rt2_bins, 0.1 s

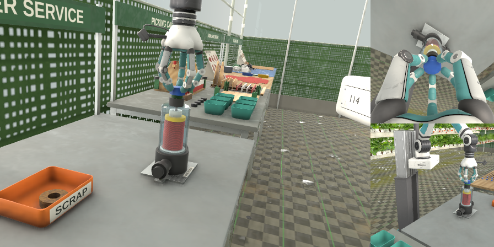R 469 -318 239, 0 0 -100, -75 -66 0, 40, tips 0 -29 146, 28 -10 146, 18 22 146, -16 22 146, -27 -9 146. Base. Camera 545 454 353, -13 -96 -27, -99 11 9

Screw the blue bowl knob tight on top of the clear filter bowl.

0 122 131 141 128 128 128 153 128 124 128 132 127 128 130 131 128 126 131 128 125 127 128 128 128 128
